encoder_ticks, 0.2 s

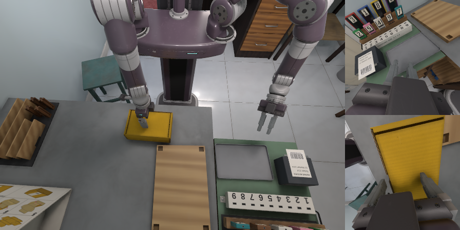R joints -11 39 29 108 -8 2 -70, 369 -127 80, 2 0 -100, 100 -2 2, 94. L joints 53 30 62 79 -74 -51 -17, 424 399 130, 79 -20 -59, -48 -79 -38, 26. Torso joints 782. Base. Camera 713 34 799, -45 -4 -89, -7 100 -1
1918,2497,2383,3280,1958,2069,1256,94,2656,2384,2758,2941,1204,1467,1854,26,782,0,0,2048

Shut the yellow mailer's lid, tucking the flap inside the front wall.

1921,2487,2345,3310,2073,2098,1139,54,2724,2525,2676,2777,1044,1400,1791,26,782,0,0,2048
